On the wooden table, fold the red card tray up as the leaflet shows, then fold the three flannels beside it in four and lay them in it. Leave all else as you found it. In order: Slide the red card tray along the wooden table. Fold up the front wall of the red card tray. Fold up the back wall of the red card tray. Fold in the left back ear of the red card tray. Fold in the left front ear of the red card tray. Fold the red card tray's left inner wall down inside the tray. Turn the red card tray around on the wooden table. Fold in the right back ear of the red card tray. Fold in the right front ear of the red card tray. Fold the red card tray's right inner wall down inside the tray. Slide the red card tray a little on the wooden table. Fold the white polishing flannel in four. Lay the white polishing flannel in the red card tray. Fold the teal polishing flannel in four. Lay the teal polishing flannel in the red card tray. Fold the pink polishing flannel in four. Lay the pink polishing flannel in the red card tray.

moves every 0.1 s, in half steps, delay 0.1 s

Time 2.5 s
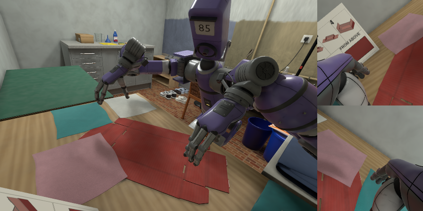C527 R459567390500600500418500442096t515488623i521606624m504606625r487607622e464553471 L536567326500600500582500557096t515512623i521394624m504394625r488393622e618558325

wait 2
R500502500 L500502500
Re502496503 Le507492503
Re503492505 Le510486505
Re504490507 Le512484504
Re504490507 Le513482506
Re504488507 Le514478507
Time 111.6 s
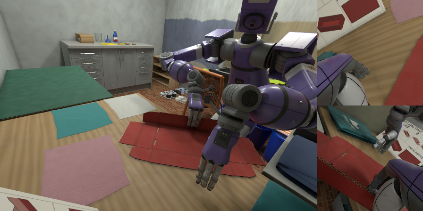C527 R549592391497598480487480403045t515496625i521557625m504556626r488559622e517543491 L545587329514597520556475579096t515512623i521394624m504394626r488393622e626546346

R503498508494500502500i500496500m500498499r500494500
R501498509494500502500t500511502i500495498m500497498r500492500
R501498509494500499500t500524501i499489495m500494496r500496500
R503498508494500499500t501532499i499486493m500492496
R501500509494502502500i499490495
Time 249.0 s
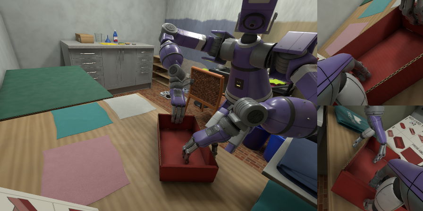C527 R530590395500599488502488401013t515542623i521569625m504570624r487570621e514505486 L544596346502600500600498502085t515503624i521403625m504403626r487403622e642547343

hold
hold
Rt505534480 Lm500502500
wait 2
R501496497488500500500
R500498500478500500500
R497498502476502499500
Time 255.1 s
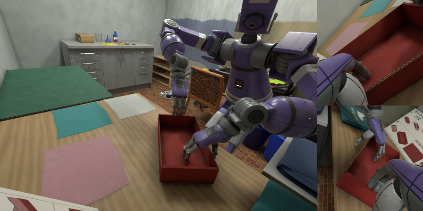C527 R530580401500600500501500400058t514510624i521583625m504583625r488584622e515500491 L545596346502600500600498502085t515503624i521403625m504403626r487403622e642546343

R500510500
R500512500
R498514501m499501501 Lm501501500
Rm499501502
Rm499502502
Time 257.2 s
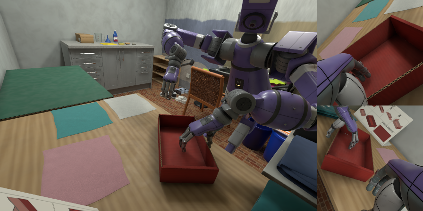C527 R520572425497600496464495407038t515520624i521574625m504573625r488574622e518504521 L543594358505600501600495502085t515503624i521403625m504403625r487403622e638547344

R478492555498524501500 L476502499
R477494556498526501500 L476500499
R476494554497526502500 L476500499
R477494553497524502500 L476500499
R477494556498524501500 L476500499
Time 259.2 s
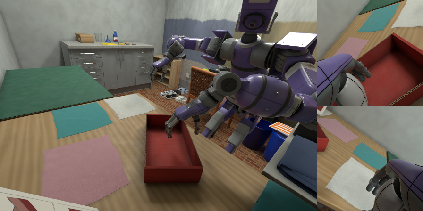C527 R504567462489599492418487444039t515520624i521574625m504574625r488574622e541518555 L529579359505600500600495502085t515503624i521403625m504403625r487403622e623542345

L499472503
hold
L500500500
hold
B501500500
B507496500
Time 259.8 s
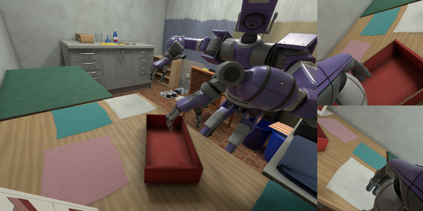C527 R504566462489599492419487444039t515520624i521574625m504574625r488574622e541518555 L529574360505600501600495502085t515503624i521403625m504403625r487403622e623539345

B517489500
L496504501499500498500 B529482500
L493504500 B540476500
B547472501
B550470501
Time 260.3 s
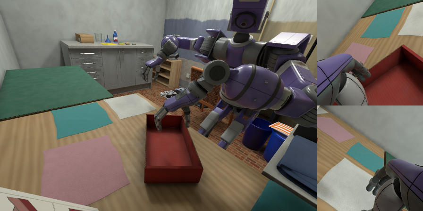C527 R490566461489599492419486444039t515520624i521574625m504574625r488574622e527518554 L516574359505600500600495502085t515503624i521403625m504403625r487403622e609539344

B550470501
B546472500
B539476500
B530481500
B519488500
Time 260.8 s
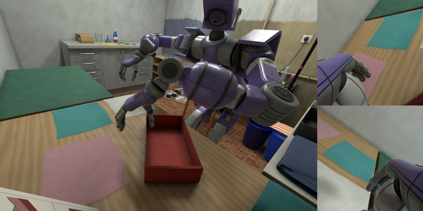C527 R459567458490599492419487443039t515520624i521574625m504574625r488574622e496518551 L485574357506600500600494502085t515503624i521403625m504403625r487403622e579539341

B508495500
hold
hold
hold
hold
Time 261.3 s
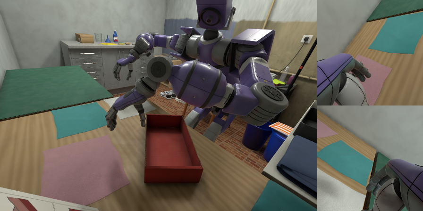C527 R454566458489599492419487443039t515520624i521574625m504574625r488574622e491518551 L480574356505600500600495502085t515503624i521403625m504403625r487403622e573539341

hold
hold
hold
Rt500499500i500501500m500501500r500501500 L499500527500492500500t500494500i500505500m500505500r500506500
L496500553499486503500t500489500i500511500m500511500r500511500
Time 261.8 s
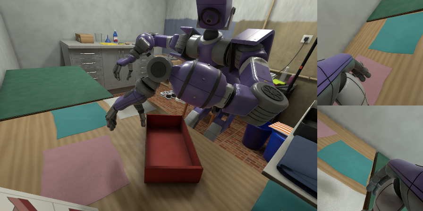C527 R454566458489599492419487443039t515520624i521574625m504574625r488574622e491518551 L479574357505600500600495503085t515503624i521403625m504403625r487403622e573539341

L495500563498484504500t499488500i500512500m500512500r500512500
L495500563499484503500t499489500i500511500m500512500r500512500
L495500563499484503500t500489500i500512500m500512500r500512500
L495500563499484503500t500490500i500510500m500507500r500505500
L494500561499484503500t500497500i500505500m500505500r500505500
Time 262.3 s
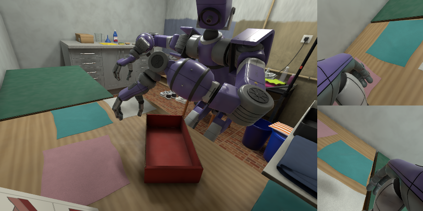C527 R454566458489599492419487443040t515519624i521574625m504575625r488575622e490518551 L478574376502600500598498520047t515484625i521423626m504422625r487422622e565543345

L495500563499484503500t500498500i500503500m500503500r500503500
L495500563499484503500m500501500
L495500563499484503500t501489498i500508499m500503499e458506527
L495500563499484503500t500499500i500501500m500501500e458504530
R500502500 L497502562499484503500t500491498i500504499m500504499e458508535
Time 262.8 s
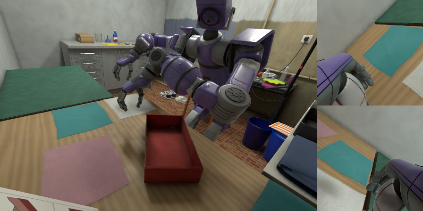C527 R454567458489599492419487443040t515519624i521574625m504575625r488575622e490518551 L477574391499600500594501534036t515478624i521429625m504425625r487425622e557546351

R498516504501498497500 L501510557501484502500t499503500i500496500m500500501
R496530505504498495500 L507518551500484500500t500502500m500499500
R494536506506498494500 L508520549500484500500t500505501
R494536506506498494500 L508520549500486500500
R494538506504498495500 L510522548499486498500e470502531
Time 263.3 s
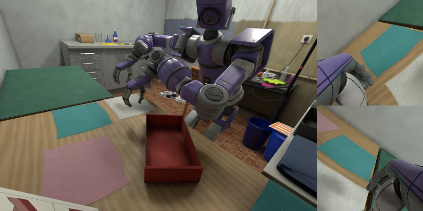C527 R453573459493600495419491442040t515519624i521574625m504575625r488575622e490518550 L478577406498600500588502548039t515480624i521426625m504426625r487425622e548550361

R494538506504498495500 L510522548499484498500e468490528
R494536506506498494500 L510520548500484500500e468488531
R494534506504498495500 L509522547500486500500e471490529
R498534504502498496500 L505526530500492500500e483500521
R498530501 L503528515e499510510
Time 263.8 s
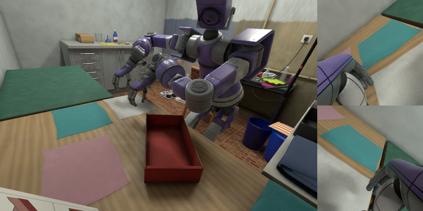C527 R452583461498600499420498440040t515519624i521574625m504575625r488575622e488518549 L480583419498600499580502560040t515481624i521426625m504425625r487425622e539549369

R500532500 L503532508e504514507
R500532500 L502530506
R500530500 L503532508
R500530500 L503530508
R501528502 L502528503
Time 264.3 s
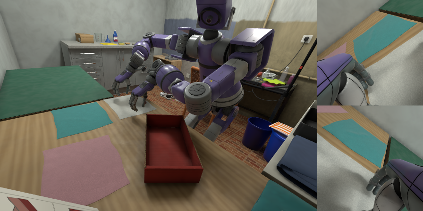C527 R452592461499600499420498440040t515519624i521574625m504575625r488575622e486519547 L481592421498600499580502560040t515481624i521426625m504425625r487425622e540552372

R500524500 L501524502
R500516500 L500516500
R500510500 L500510500
hold
L500502500
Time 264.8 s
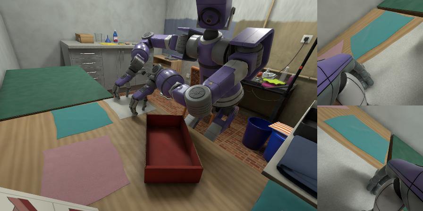C527 R452597461499600499420498440040t515519624i521574625m504575625r488575622e484519545 L481597422498600499580502560040t515481624i521426625m504425625r487425622e541555372

R500500500
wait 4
R503500501 L502498499
hold
hold
hold
R500502500 L500502500
R500504500
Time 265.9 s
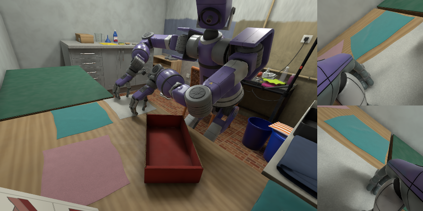C527 R452597461498600499420498440040t515519624i521574625m504575625r488575622e484519545 L481597422498600499580502560040t515481624i521426625m504425625r487425622e541555372

L500502500
hold
Rt500500501
hold
Rt500502500i500498500m500498500r500497500 Lt500497500i500502500m500502500r500503500
Rt500505500i500495500m500496500r500495500 Lt500495500i500504500m500505500r500505500
Lt500495500r500505500
Ri500495500m500496500r500495500 Lt500495500i500504500m500505500r500505500
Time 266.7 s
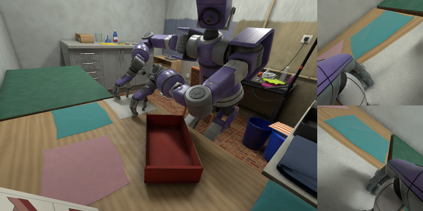C527 R452597461499600499420498440038t515520624i521573625m504573625r488573622e484519545 L481597422498600499580502560037t515479624i521427625m504427625r487428622e541555372

Rt501505500i500496500m500496500r500495500 Lt500496500i500504500m500505500r500505500
Rt501505500i500496500m500496500r500495500 Lt500496500m500505500r500505500
Ri500495500m500496500r500495500 Lt500496500i500504500m500505500r500505500
Rt500505500i500495500m500496500r500495500 Lt500496500i500504500m500505500r500505500
Rt500506500i500495500m500496500r500495500 Lt500496500m500505500r500505500
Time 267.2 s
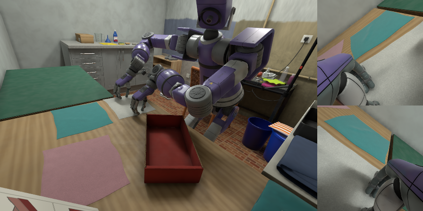C527 R452597461499600499420499440027t515525625i521566625m504567625r488565622e484519545 L481597422498600499580502560024t515473624i521433625m504435625r487435622e541555372

Rt500506500i500495500m500496500r500495500 Lt500496500i501504500m500505500r500505500
Rt500506499i500495500m500496500r500495500 Lt500496500i501504500m500505500r500505500
Rt500507499i500495500m500496500r500495500 Lt500496500i500504500m500505500r500506500
Ri500495500m500496500r500495500 Lt500495500i500504500m500505500r500506500
Ri500495500m500496500r500495500 Lt500495500i500504500m500505500r500506500
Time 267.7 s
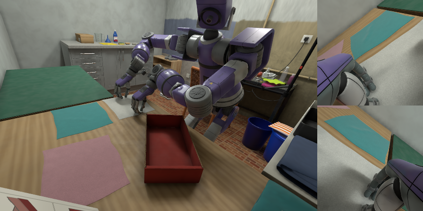C527 R452597461499600499420498440013t515531624i521558625m504561625r488558622e484519545 L481597422498600499580502560012t515467624i521439625m504442625r487443622e541555372

Rt501504500i500495500m500496500r500495500 Lt500495500i500504500m500505500r500506500
Ri500494499m500496500r500495500 Lt500495500i500504500m500506500r500506500
Rt500505500i500493499m500495500r500495500 Lt500494499i500504500m500506499
Rt500506500i500494499m500495500r500495500 Lt499493499i500505500m500507499
Rt500505500i500496499m500495500 Lt499492499i500505500m500502498
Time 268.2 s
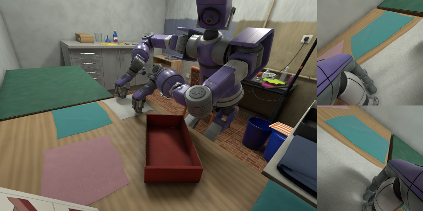C527 R452597461499600499420498440002t515536624i521551625m504555625r488550622e484519545 L481597422498600499580502560002t516463625i521445625m504447627r487452622e541555372

Rt500506500m500495500 Lt499498499i500505499
Rt500507500m500495500 Li500505499
Rt500507499 L500504500t499495498i500502499m501504498
Rt501508499 Lt500488496i499504498m501506498
Rt501508497i499497499m500498499 Lt501481494i499507497m501508497
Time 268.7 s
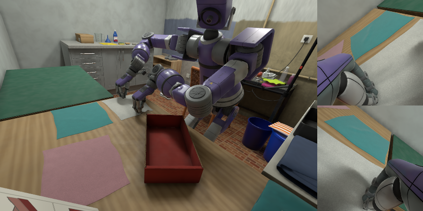C527 R452596461499600499420498440000t514539626i522549625m504548626r488547622e484519545 L481597422498600499580502560000t516461625i521451625m503447626r487453622e541555372

Rt502514495i498493497m500496498 Lt501481493i499508497
Rt502520492i498489496m501494497
Rt502520492i499488495
R498504501i499488495
hold
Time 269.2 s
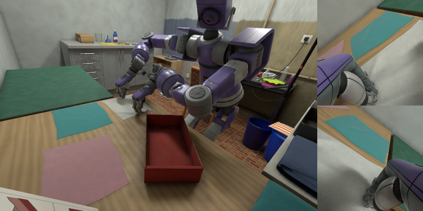C527 R452597461498600499420498440000t514544624i522550626m504546625r488547622e484519545 L481597422498600499580502560000t516458624i522450625m504448626r487453622e541555372

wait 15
R498496501 L500496500
R498490501 L500490500
R500484500 L500484500
R502482499 L500482500
R500484500 L498484501
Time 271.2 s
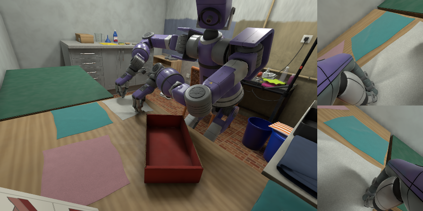C527 R452595461499600499420498440000t514544624i521550626m504547625r488547622e485519546 L481595422498600499580502560000t516458624i522450625m504448626r487453622e541554372

R500486500t501499500i499500500m500504500r500504500 L498486501e492488498
R500490500 L500490500
Rt501501500i500499500m500503500
Rt501508498i500495498m500500499
Rt501504499i500497499m500500499
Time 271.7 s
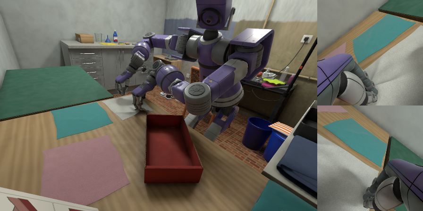C527 R452591461498600499420498440000t515542625i521552626m504550625r488550622e486519547 L481591422498600499580502560000t516458624i522450625m504448626r487453622e540552372

Rt501503499m499500500
hold
Ri500499499
Rt501503499
Ri500500499r500501500
R499500498t501494501i501509502m500508502r499509501
R498500497t500477501i502527503m500525503r499523502
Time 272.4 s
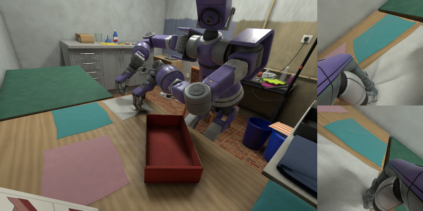C527 R452592461498600499420498440000t514541625i521549625m503550625r488551622e486519547 L481592422498600499580502560000t516458624i522450625m504448626r487453622e540552372

R497500495t501465500i501537502m501536501r500532501
R497502495t500467499i500533500m501527499r500531499
R498502497i499521498m501516498
R498500497500498500500t500492498i499511496m500508498r500510498
R498500497t501498499i499505497
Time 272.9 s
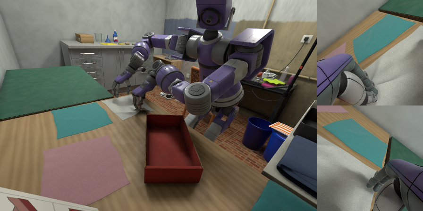C527 R452592460498600499420498440065t514505625i522585628m504585626r487588623e485519546 L481592422498600499580502560000t516458624i522450625m504448626r487453622e540552372

R497500495
R497500495
R498500497
R498502497502498499500
R498502497
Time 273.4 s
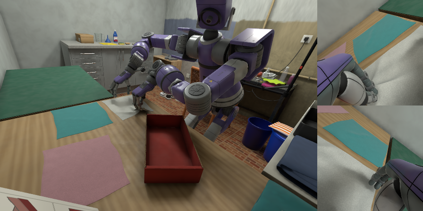C527 R451592459499600499421498439072t515503624i521590625m504590625r487591622e484519545 L481592422498600499580502560000t516458624i522450625m504448626r487453622e540552372

R497500495
hold
R499504498
R500508500
R500512500
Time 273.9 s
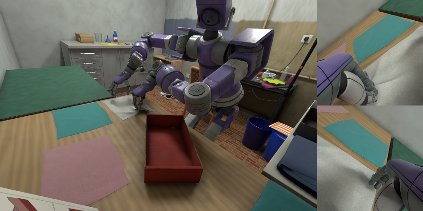C527 R450592458499600500421499438072t515503624i521590625m504590625r487591622e483519543 L481591422498600499580502560000t516458624i522450625m504448626r487453622e540552372

R500512500
R500510500
R500510500
R500510500
R500510500
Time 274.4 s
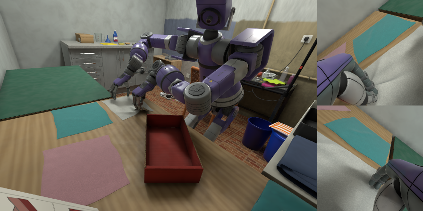C527 R450595458499600500421499439072t515503624i521590625m504590625r487591622e482519543 L481592422498600499580502560000t516458624i522450625m504449626r487453622e540552372

R500510500
R500508500
hold
R500506500
hold
Rt500501501m500501501
hold
Rm501502501
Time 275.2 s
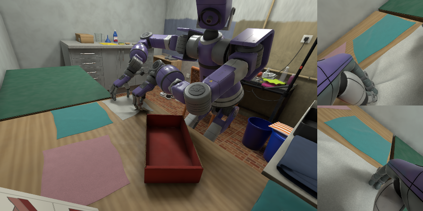C527 R450597458499600500421499439073t515502624i521590625m504590625r487591622e482519542 L481591422498600499580502560000t516458624i522449625m504449626r487453622e540552372

Rt500502500i500497500m501498501r500498500
Rt500503500i500494500m500495500r500495500
hold
Rt500504500i500494500m500495500r500495500
Ri500495500m500495500r500495500
Ri500495500m500495500r500495500
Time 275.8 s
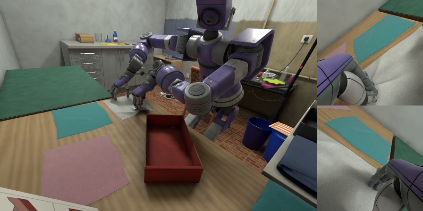C527 R450597458499600500421499438067t514503625i521584625m504586625r487586621e481519542 L481591422498600499580502560000t516458624i522449625m504449626r487453622e540552372

Rt501504500i500495500m500495500r500495500
Rt501505500i500495500m500495500r500495500
Ri500495500m500495500r500495500
Rt501505500i500495500r500495500
Rt500506500i500495500m500495500r500495500
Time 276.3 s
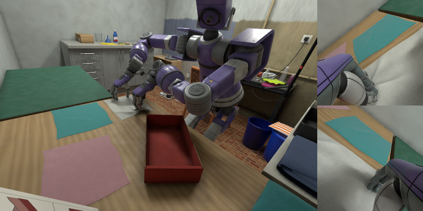C527 R450597458499600500421499438058t515505624i521577625m504580625r487579622e481519542 L481591422498600499580502560000t516458624i522449625m504449626r487453622e540552372

Rt500506500i500495500r500495500
Rt500506500i500495500m500496500r500495500
Rt500506500i500495500m500496500r500495500
Rt501507500i500495500m500496500r500495500
Rt501507500i500495500m500496500r500495500
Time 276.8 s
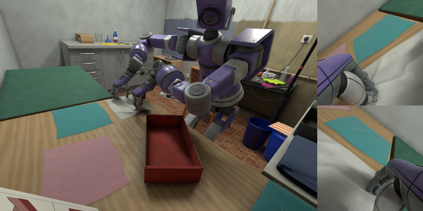C527 R450597458499600500421499438048t514509624i521571625m504574625r487571622e481519542 L481591422498600499580502560000t516458624i522449625m504449626r487453622e540552372

Rt501507500i500495500m500496500r500495500
Rt500507500i500495500m500496501r500495500
Rt500507500i500495500m500496501r500495500
Ri500495500m500496500r500495500
Rt500506500i500495500m500495500r500495500
